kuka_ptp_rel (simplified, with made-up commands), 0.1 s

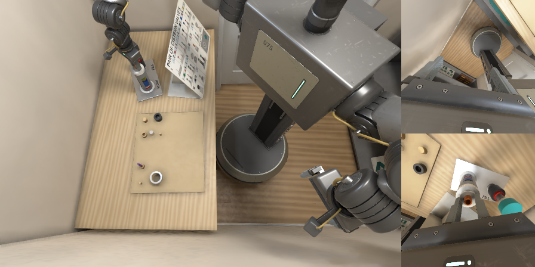R joints 111 73 -126 105 -74 2 109, 409 -536 203, 0 0 -100, 18 -98 0, 30. L joints -11 138 39 140 -59 48 161, 304 317 471, -11 0 -99, -23 -97 3, 110. Torso joints 817. Base. Camera 530 178 1045, -17 -29 -94, -79 62 -5

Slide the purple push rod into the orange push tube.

R: PTP_REL {A1 0.49, A2 0.11, A3 0.19, A4 0.21, A5 -0.62, A6 0.19, A7 0.10}
L: PTP_REL {A1 0.04, A2 -0.05, A3 -0.02, A4 0.04, A5 -0.02, A6 -0.01, A7 -0.01}
